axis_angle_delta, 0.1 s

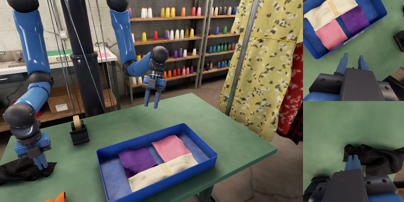R 543 -256 31, 0 0 -100, 11 -99 0, 4. L 516 211 162, 24 -30 -92, -68 -73 6, 34. Base. Camera 1115 -57 548, -79 36 -49, 42 91 -1

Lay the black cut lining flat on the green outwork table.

right position: -0.2 0.1 0.7; rotation: 0.01 0.01 -1.00 3.7; gripper: 1.9
left position: 0.0 0.0 0.0
base: 0.0 0.0 0.0
